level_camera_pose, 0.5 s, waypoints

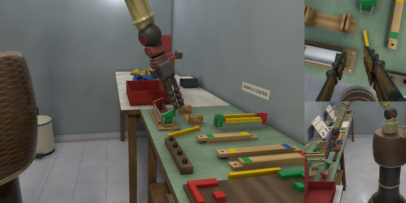R 93 248 870, 37 91 17, 41 1 -91, 40. Base. Camera 374, 0 27 96, 100 -1 0
R523562467537591517541501409040 B500500500

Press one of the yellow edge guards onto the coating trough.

R530572455564565541553500415040
